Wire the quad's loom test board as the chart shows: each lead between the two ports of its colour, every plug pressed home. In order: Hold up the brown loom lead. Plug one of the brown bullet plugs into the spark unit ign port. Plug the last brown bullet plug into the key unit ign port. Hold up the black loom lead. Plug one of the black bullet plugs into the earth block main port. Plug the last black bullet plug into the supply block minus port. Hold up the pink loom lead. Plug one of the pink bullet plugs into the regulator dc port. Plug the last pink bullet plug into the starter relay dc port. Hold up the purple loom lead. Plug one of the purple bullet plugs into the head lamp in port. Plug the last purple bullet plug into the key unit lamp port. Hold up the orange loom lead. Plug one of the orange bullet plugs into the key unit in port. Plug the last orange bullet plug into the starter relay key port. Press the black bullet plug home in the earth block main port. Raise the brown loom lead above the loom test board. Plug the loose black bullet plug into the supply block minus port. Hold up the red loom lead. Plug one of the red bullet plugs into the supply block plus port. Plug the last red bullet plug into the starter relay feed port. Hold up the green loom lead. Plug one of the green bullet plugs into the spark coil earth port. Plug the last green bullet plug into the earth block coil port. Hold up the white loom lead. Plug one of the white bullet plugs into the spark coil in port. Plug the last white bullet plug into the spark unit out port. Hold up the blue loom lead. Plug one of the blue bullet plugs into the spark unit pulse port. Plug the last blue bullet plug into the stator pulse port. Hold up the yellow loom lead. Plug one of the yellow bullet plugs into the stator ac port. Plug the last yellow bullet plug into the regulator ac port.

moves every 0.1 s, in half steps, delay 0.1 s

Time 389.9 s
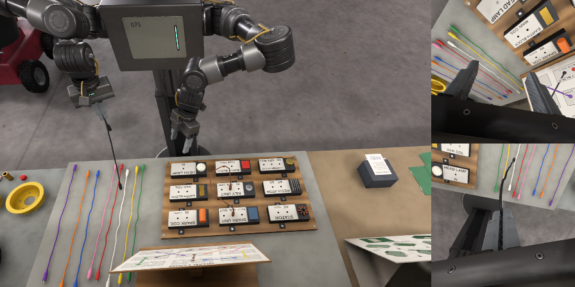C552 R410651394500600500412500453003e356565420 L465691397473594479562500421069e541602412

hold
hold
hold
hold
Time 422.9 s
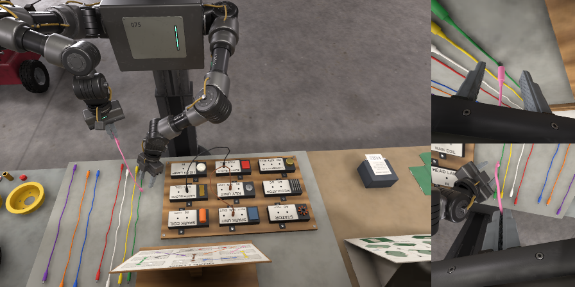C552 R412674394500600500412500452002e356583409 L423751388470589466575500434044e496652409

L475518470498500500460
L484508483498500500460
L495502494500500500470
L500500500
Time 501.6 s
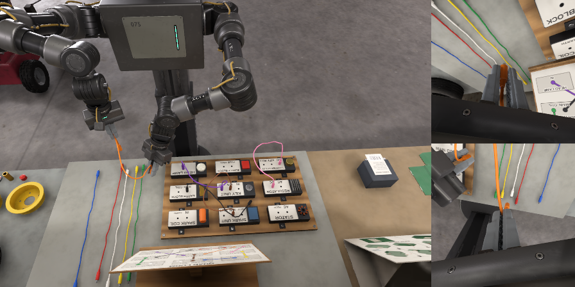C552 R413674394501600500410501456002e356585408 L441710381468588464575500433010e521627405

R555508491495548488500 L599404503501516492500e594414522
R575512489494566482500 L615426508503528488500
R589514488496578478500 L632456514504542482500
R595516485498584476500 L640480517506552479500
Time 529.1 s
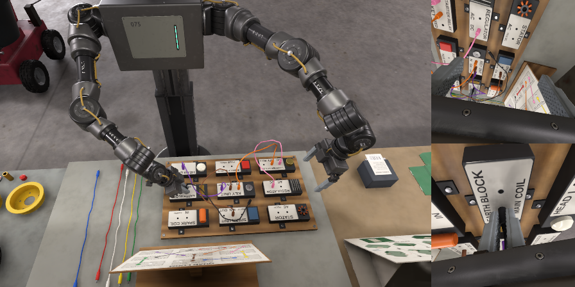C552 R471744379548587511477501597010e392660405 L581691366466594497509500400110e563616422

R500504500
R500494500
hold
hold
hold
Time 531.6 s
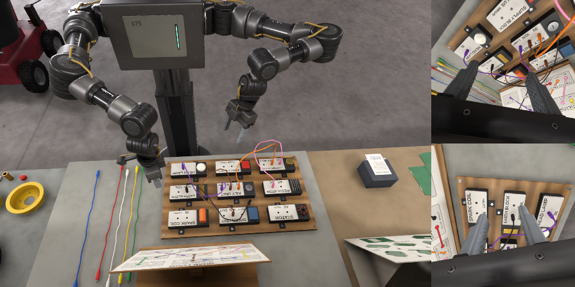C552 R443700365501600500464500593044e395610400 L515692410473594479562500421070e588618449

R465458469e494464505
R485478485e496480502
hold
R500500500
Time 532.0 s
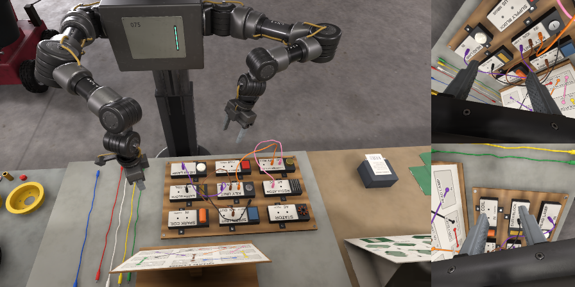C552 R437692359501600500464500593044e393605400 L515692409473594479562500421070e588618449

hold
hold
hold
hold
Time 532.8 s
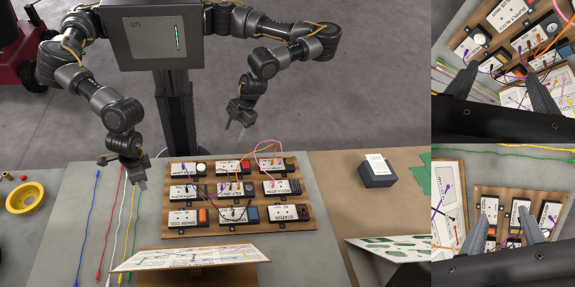C552 R442692358501600500461501592044e399606395 L518691410474594478564500423070e591619453

R508502498 L506502498 B524501560
B528502568
B529502572
L502500500 B529502575
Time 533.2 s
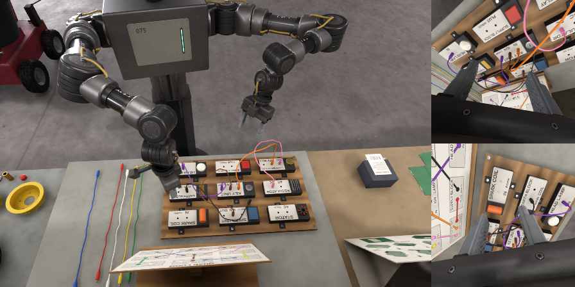C552 R473692350501600500445500584044e425606378 L537692415478594474577500436070e602619473

R500498502 B529502572
B528502569
B525502562
R498500499 B520501552
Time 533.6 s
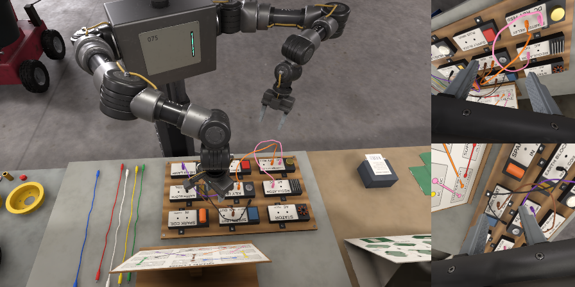C552 R508692348500600500429500570044e454606366 L558691426484594470589500454070e608619494

B515501538
B510501524
R491496500 L491496500
L492498498
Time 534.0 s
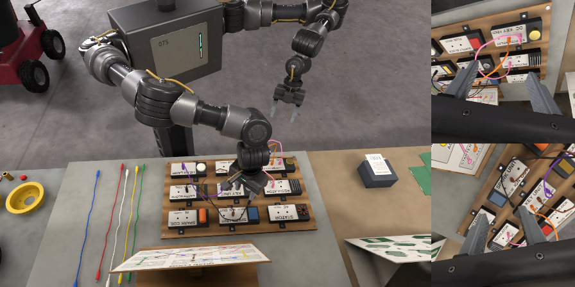C552 R525692350500600500422500563044e466606363 L567692432487594468593500463070e610619503

L495498497
R498500499500500500500
hold
hold
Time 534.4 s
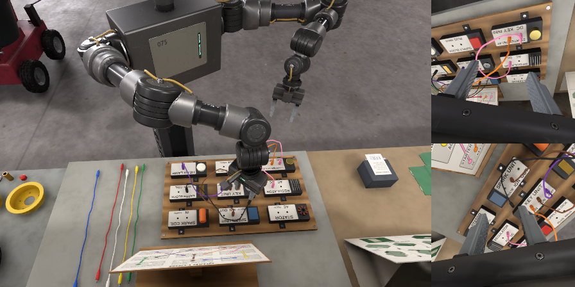C552 R523692349500600500422500563044e466606363 L566691431487594468593500462070e610619502

hold
hold
hold
hold
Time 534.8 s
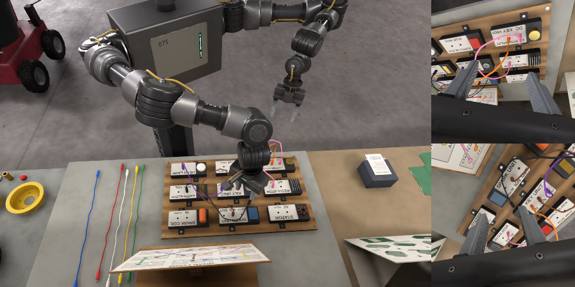C552 R524692349500600500422500563044e466606363 L566692431487594468593500462070e610619502

R500504500500500500480
R500522500
R500544500500502500500
R498570499500504500500
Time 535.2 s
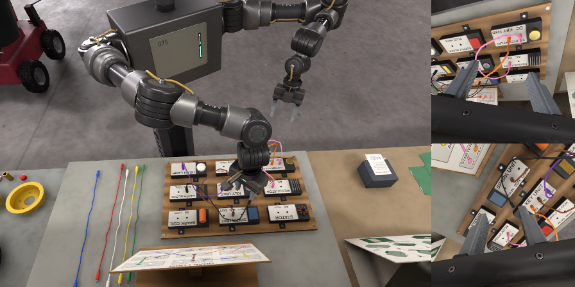C552 R524695349500600500422500563034e466609363 L566692432487594468593500463070e610619502

R497588497500504500500
R497600497500504500500
R499600497500504500500
R498600499498504499500
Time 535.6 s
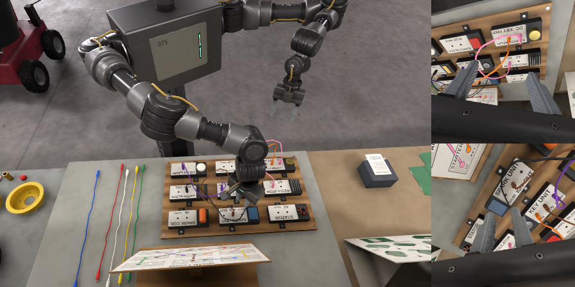C552 R523713349500600500424500566024e468622363 L566691431487594468593500463070e610619502

R500594500498504499500
R498576499498504499500
R498552499
R500526500
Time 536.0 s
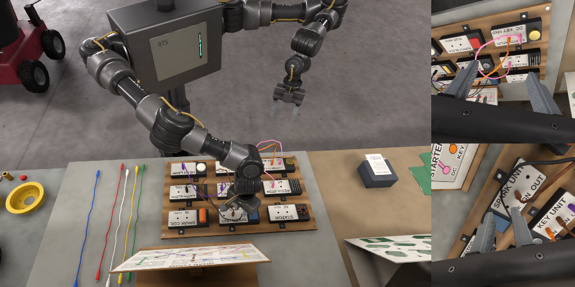C552 R523731349500600500426500568024e470635366 L566692431487594468593500463070e610619502

hold
hold
hold
R498514499500500500496
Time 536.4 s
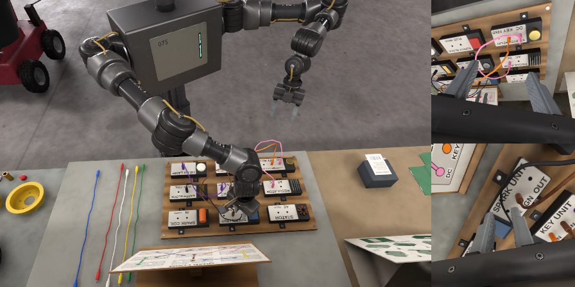C552 R523733349500600500426500568024e471635366 L566692431487594468593500462070e610619502

R499530497
R499538497
R501536498501500498500
R500532500
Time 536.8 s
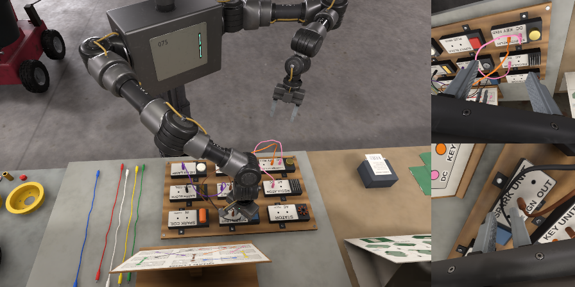C552 R523740348500600500426500568020e472641369 L566692431487594468593500463070e610619502

R498526499500500500500
R498522499
R500518500
R500512500
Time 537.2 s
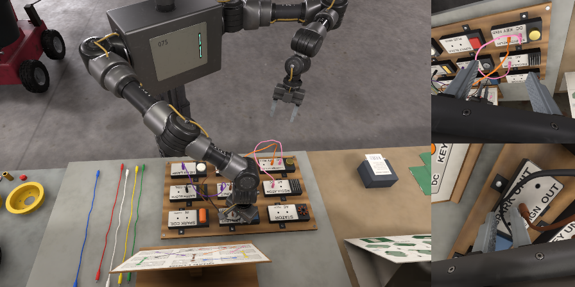C552 R523744348500600500426500568020e473645371 L566692431487594468593500463070e610619502

hold
hold
R500500500500500500480
hold
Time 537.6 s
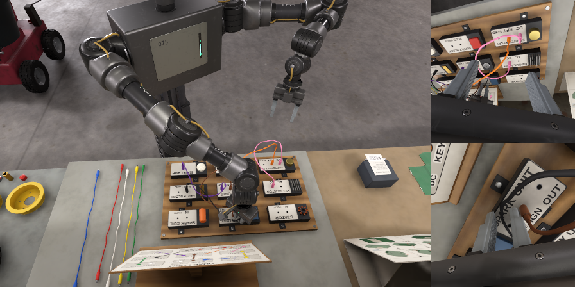C552 R523745348500600500426500568020e473646372 L566692431487594468593500462070e610619502

R499500502
hold
hold
hold
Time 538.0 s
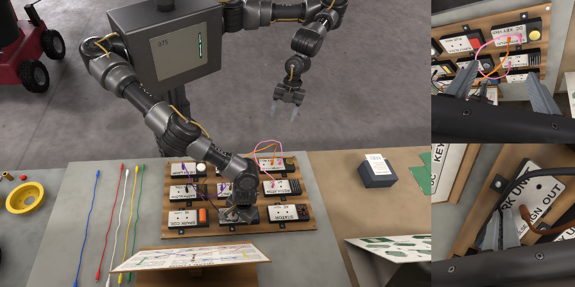C552 R523745348500600500426500568003e473646372 L566692431487594468593500462070e610619502

hold
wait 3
R500478500
R498454499
R493428501
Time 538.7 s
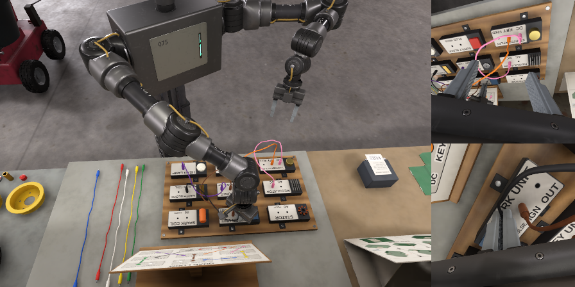C552 R523741348500600500426500568003e472642369 L566692431487594468593500462070e610619502

R485418509
R476412513
R467416520
R463416523e451430462
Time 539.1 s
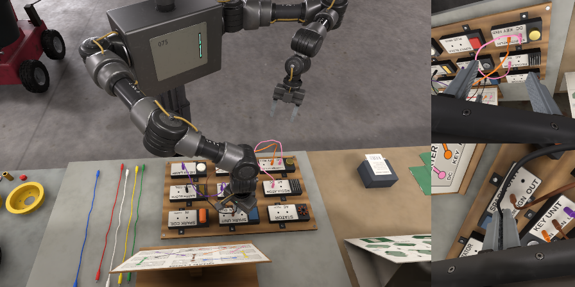C552 R519724350501600499426501568003e463628359 L566692431487594468593500462070e610619502

R460418524e455430468
R460418524
R460420525
R459420523502500501500e458428485
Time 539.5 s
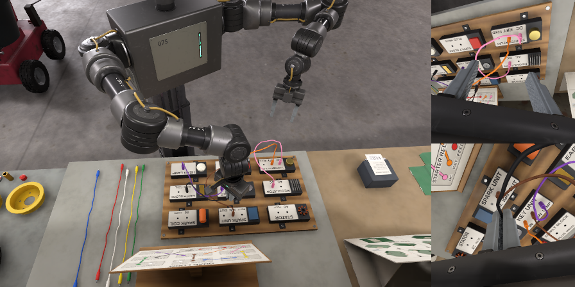C552 R511707355501600500426501568003e454615353 L566692431487594468593500463070e610618502

R456422519e455424488
R451426515505498498500e443436485
R445436510511496496500
R441452499514492493500
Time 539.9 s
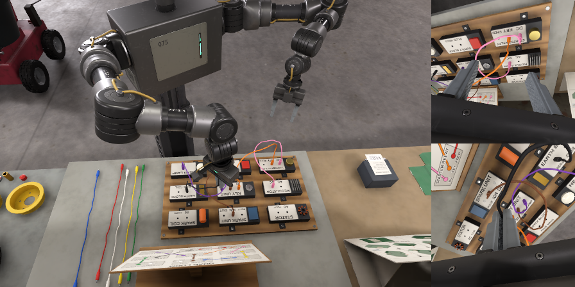C552 R501692358503600502425500566003e442602350 L566692432487594468593500462070e610619502

R439464489515492491500
R440476483518490491500
R440482481518490491500
R441484479518490489500
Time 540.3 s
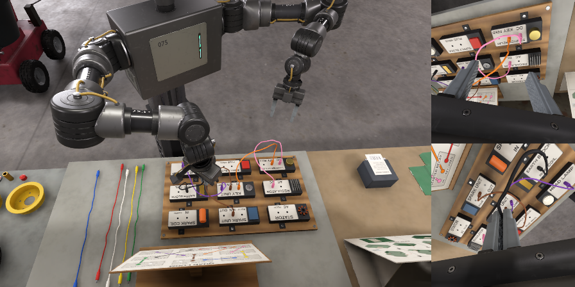C552 R489686355509599514421498561003e424601344 L566691431487594468593500462070e610619502

R441484479517490486500
R439484479517490486500
R439486479517490488500
R447486480514492489500
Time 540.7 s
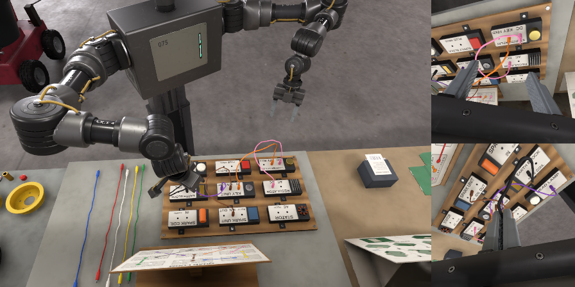C552 R476683351517595526417499555003e405603342 L566691431487594468593500462070e610619502

R460488486510494492500e448496502
R477492492507496494500
hold
hold
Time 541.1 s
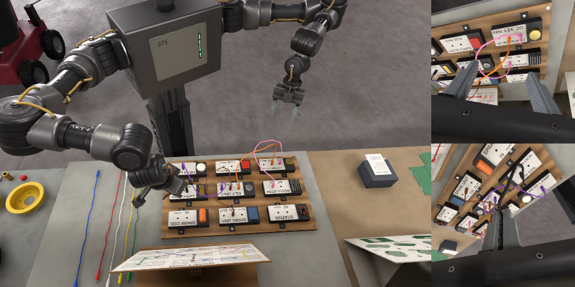C552 R471681349520593532415500552003e398603342 L566691431487594468593500463070e610619502

hold
hold
hold
hold
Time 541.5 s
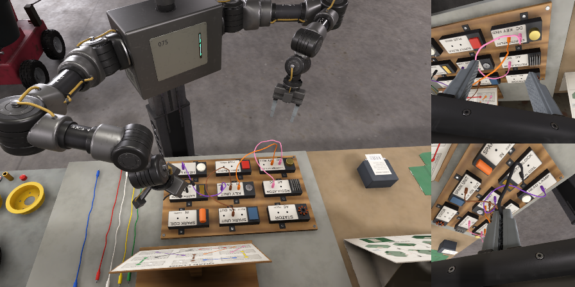C552 R471681349520593532415500552003e398603342 L566692431487594468593500463070e610619502

hold
hold
hold
hold
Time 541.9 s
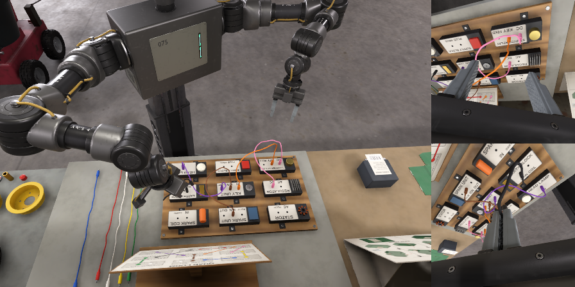C552 R471681349520593532415500552003e398603342 L566692431487594468593500462070e610619502

hold
hold
hold
hold
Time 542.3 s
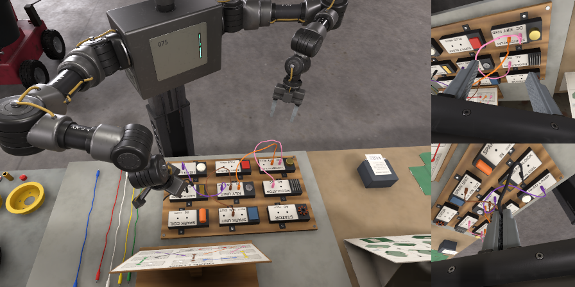C552 R471681349520593532415500552003e398603342 L566692431487594468593500462070e610619502

hold
hold
hold
hold
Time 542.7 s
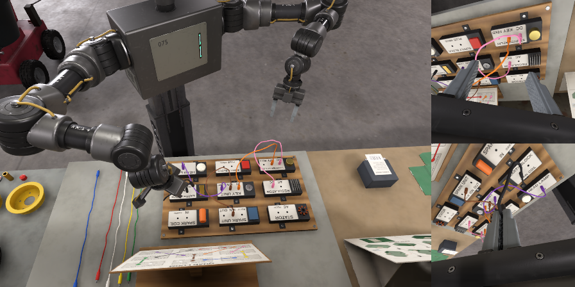C552 R471681349520593532415500552003e398603342 L566692431487594468593500462070e610619502

hold
hold
hold
hold
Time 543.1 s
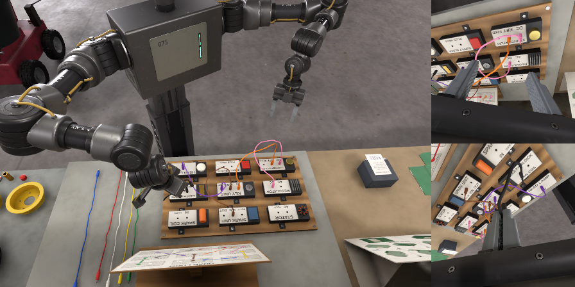C552 R471681349520593532415500552003e398603342 L566692431487594468593500463070e610619502

hold
hold
hold
hold
